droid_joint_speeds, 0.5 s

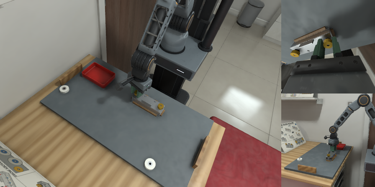R joints -3 27 114 0 38 -164, 472 23 75, 0 0 -100, -22 -98 0, 24. Torso joints 461. Camera 948 244 726, -57 -25 -78, -52 84 12

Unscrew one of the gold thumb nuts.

[0.00, 0.00, 0.00, 0.01, 0.00, -0.02, 0.58, 0.000]
